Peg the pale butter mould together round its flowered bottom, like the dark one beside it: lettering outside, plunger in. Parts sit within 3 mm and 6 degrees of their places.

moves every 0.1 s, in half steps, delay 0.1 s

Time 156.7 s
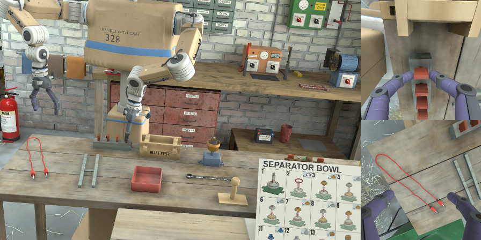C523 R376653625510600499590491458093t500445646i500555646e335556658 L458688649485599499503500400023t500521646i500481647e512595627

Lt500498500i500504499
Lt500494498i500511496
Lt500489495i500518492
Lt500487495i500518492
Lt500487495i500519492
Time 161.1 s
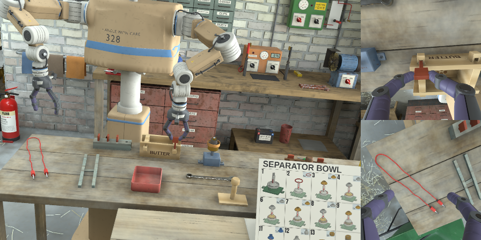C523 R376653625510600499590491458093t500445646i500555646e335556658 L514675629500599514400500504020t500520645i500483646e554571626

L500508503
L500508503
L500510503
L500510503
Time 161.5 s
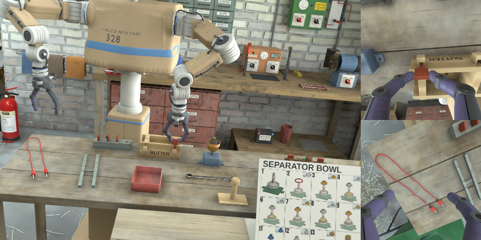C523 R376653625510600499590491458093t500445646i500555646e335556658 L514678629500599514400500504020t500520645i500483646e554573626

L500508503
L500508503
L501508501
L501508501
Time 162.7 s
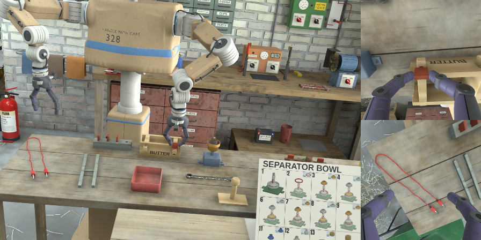C523 R376653625510600499590491458093t500445646i500555646e335556658 L514681629500599514400500504022t500521646i500482647e553576626

L501480501t500505499i500496499
L493468505500494500500t500516500i500483500
L462462514499464499500t500513500i500485500
L427462523494434497500
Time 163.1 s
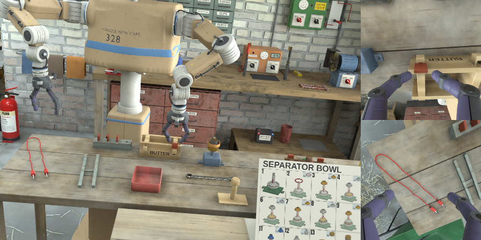C523 R376653625510600499590491458093t500445646i500555646e335556658 L512677630500599514400500498041t500531646i500473647e554573626

L405472532494424497500
L390482537496422499500
L385490538499426501500e407522479
L384494537499428501500e399524485
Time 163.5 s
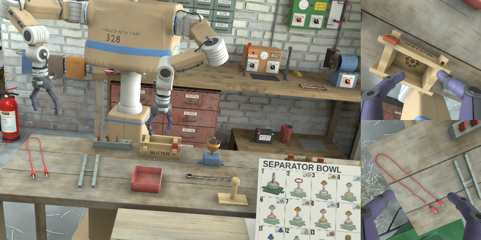C523 R376653625510600499590491458093t500445646i500555646e335556658 L491672636495599509416500446054t500536646i500465646e543576622

L387498537499428501500e396526494
L385502538500426503500e395530504
L388508538502426504500e400534514
L394514535502426507500
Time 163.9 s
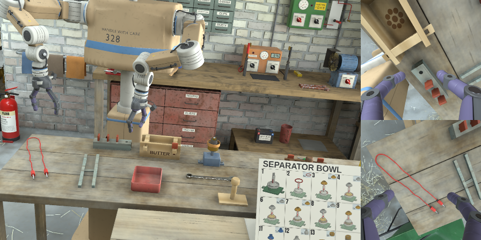C523 R376653625510600499590491458093t500445646i500555646e335556658 L462673644490599504461499408054t500536646i500465646e514583622

L412522530502428507500
L439528522502438507500
L471526511502464504500
L493518505500488503500
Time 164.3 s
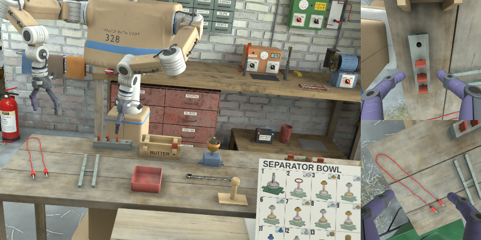C523 R376653625510600499590491458093t500445646i500555646e335556658 L448678649485599500501500400054t500536646i500465646e504590626

L504508501
L504502501
L503498503500500500500
L501498501
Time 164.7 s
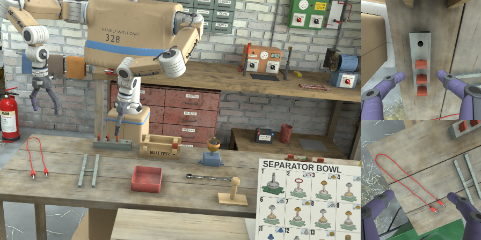C523 R376653625510600499590491458093t500445646i500555646e335556658 L448680649485599500504500400054t500536646i500465646e503592627

hold
Lt500496500i500505500
L504506501
L506516500t500496500i500505500
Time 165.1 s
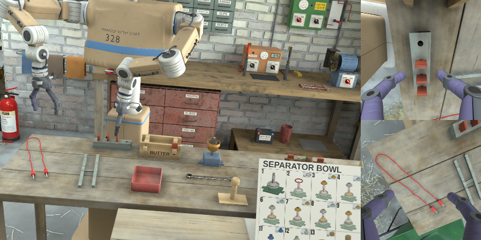C523 R376653625510600499590491458093t500445646i500555646e335556658 L447680649485599500504500400051t500534646i500467646e503592627

L506524500t500496500i500505500
L504528501t500496500i500505500
L503522503t500496500i500505500
L501516501t500496500i500505500
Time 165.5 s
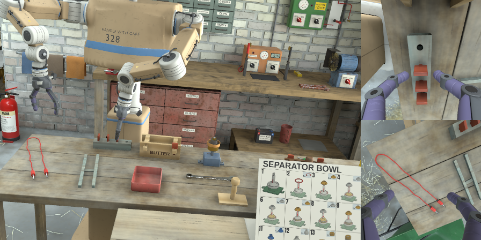C523 R376653625510600499590491458093t500445646i500555646e335556658 L448686648485599500504500400040t500529646i500472646e504595629

L503506503499500501500t500496500i500505500
Lt500496500i500505500
Lt500496500i500505500
L501498501t500496500i500505500
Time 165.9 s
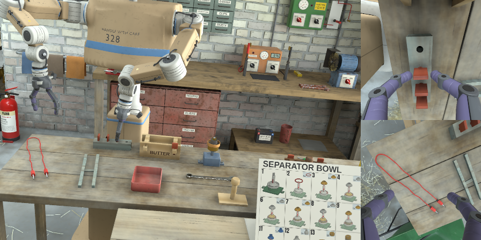C523 R376653625510600499590491458093t500445646i500555646e335556658 L448688648484599499504500400030t500524646i500478646e504597629

Lt500496500i500505500
Lt500496500i500505500
Lt500500501i500501499
Lt500495499i500508497
Lt500490496i500515494
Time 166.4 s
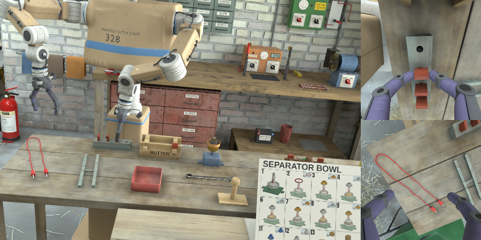C523 R376653625510600499590491458093t500445646i500555646e335556658 L448688648484599499504500400023t500521646i500481647e504597629

Lt500487495i500519493
Li500518493
Lt500488496i500519493
hold
Lt500487495
hold
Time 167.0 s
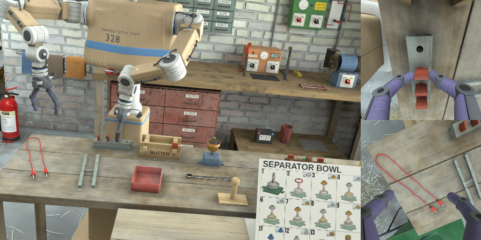C523 R376653625510600499590491458093t500445646i500555646e335556658 L448688648484599499504500400020t500520646i500483646e504597629

hold
L504498501
hold
hold
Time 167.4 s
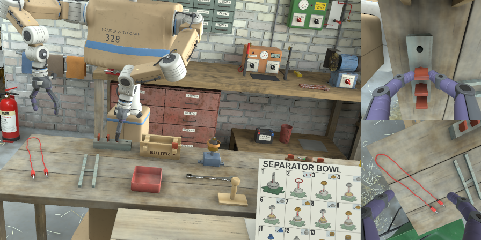C523 R376653625510600499590491458093t500445646i500555646e335556658 L448688648484599499504500400020t500520646i500483646e504597629

hold
L503480503
L504460501499504499500
L513436495499522499500
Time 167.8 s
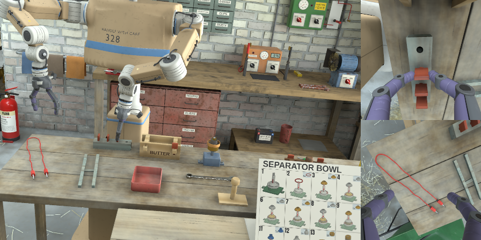C523 R376653625510600499590491458093t500445646i500555646e335556658 L448686648484599499504500400020t500520646i500483646e505596629

L522420488498544496500
L540428477497564494500
L557448468498578493500
L565462462500584494500e550440475
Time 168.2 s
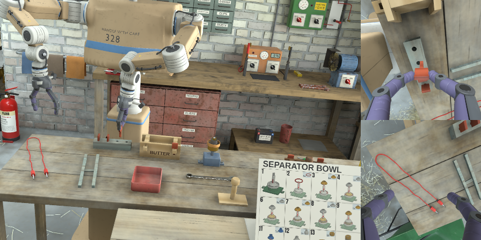C523 R376653625510600499590491458093t500445646i500555646e335556658 L453672645487599501474498403020t500520646i500483646e507585623

L566470461501582496500
L568476459501582499500
L569484461503584500500
L568492462503584500500
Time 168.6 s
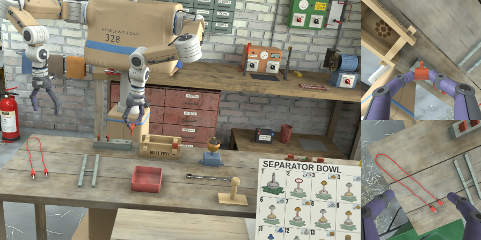C523 R376653625510600499590491458093t500445646i500555646e335556658 L467666637493599508423500436020t500520646i500483646e519574619

L562500465506584500500
L546516474504572501500
L529530483504556501500
L515528492501532501500
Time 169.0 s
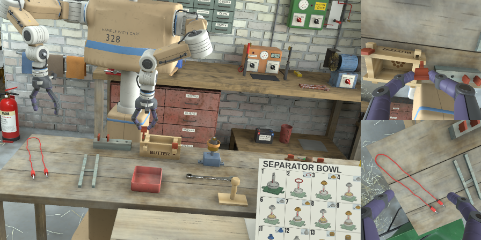C523 R376653625510600499590491458093t500445646i500555646e335556658 L480667629499599514401500489020t500520646i500483646e527570619

L506520500500512500500
hold
hold
L501498501
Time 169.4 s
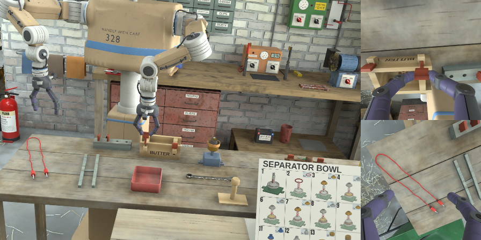C523 R376653625510600499590491458093t500445646i500555646e335556658 L482672628501599516400500504020t500520646i500483646e526572619

hold
hold
L502500507499500499500
L502502510497500494500
L500504511498500493500
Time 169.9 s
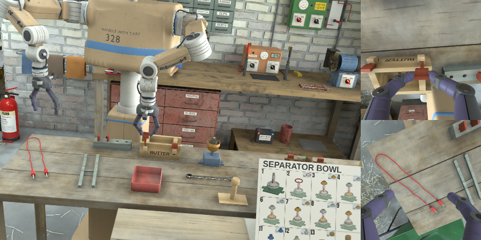C523 R376653625510600499590491458093t500445646i500555646e335556658 L482672629501599515400500504020t500520646i500483646e525572619

L502506510
L502508507
L502508504
L503508503
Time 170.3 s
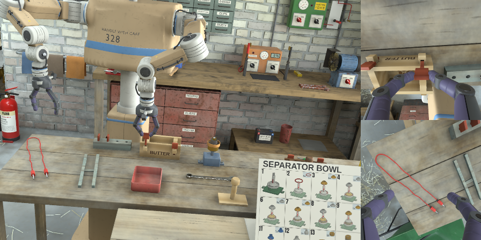C523 R376653625510600499590491458093t500445646i500555646e335556658 L482674630504599514400504504020t500520646i500483646e523574619

L503508503
L501510501
L500510503
L500508503
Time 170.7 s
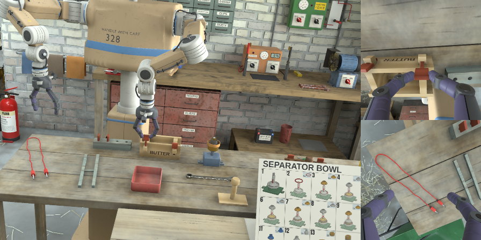C523 R376653625510600499590491458093t500445646i500555646e335556658 L482676630504599514400504504020t500520646i500483646e522575619

L501508501
L503510503
L503510503
L501508501
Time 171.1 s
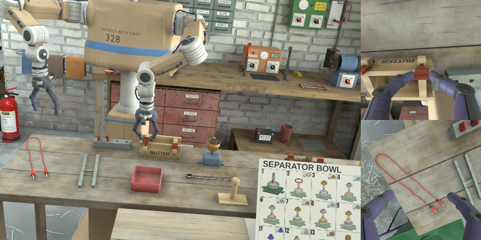C523 R376653625510600499590491458093t500445646i500555646e335556658 L482679630504599514400504504020t500520646i500483646e522577620

L501508501
L503510503
L503508503
L501504501
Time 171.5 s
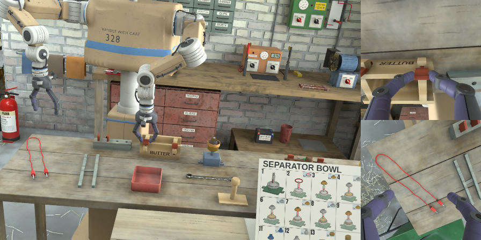C523 R376653625510600499590491458093t500445646i500555646e335556658 L482681630504599515400504504020t500520646i500483646e521579620

hold
hold
Lt500490497i500515495
L501496501t500496499i500506499
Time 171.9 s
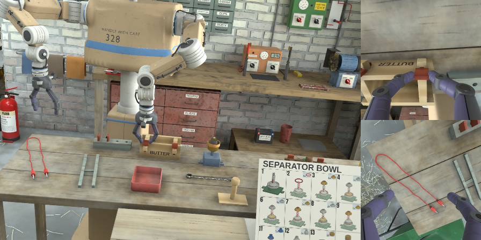C523 R376653625510600499590491458093t500445646i500555646e335556658 L482682630504599514400503504020t500520645i500483646e521579620

Lt500501500i500499500
L501492501t500503500i500497500
L503482503t500505500i500496500
L499472504499494499500t500516500i500483499
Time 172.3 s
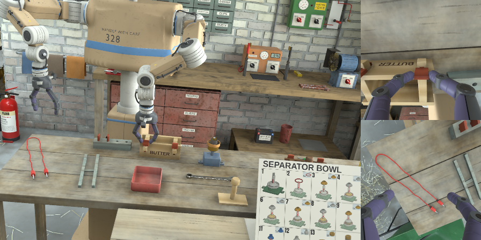C523 R376653625510600499590491458093t500445646i500555646e335556658 L482681630504599514400504504024t500522646i500481647e521579620

L482464511496470502500t500513500i500485500
L463462520495442506500t500509500e504492498
L444470528496428507500t500502500e492500500
L431480534496424507500
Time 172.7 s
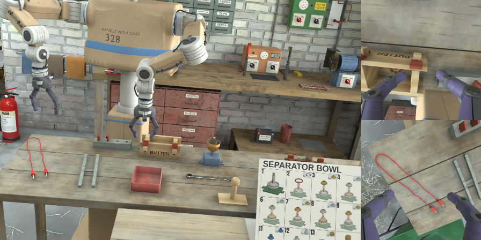C523 R376653625510600499590491458093t500445646i500555646e335556658 L477675632500599512402502482052t500535646i500467647e522576619

L422488537497424509500
L421494538502422510500
L418498539503420511500
L419502537505422513500
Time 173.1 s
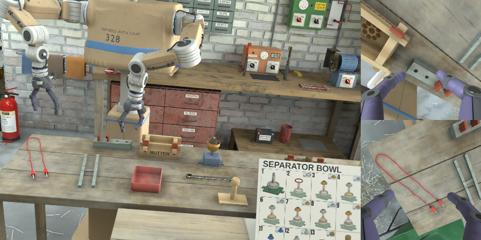C523 R376653625510600499590491458093t500445646i500555646e335556658 L461672639488599507427496432054t500536646i500465647e516581621

L424508535506422514500
L431514534509424514500
L446524526510432515500
L464530518509444514500
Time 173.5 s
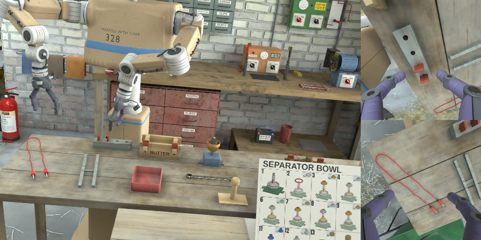C523 R376653625510600499590491458093t500445646i500555646e335556658 L443674646476597502477496403054t500536646i500465647e506590625

L483526509506466508500
L497518506502488504500
L503508503
hold
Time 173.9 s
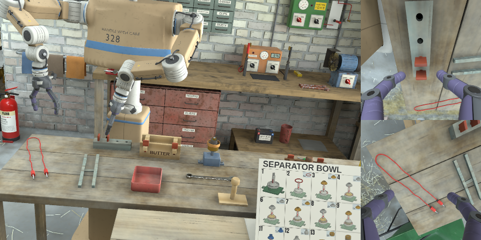C523 R376653625510600499590491458093t500445646i500555646e335556658 L437680648470596499504500400054t500536646i500465647e506598629

hold
L503506500t500495500i500505500
L503516500
L504524501t500495500i500505500
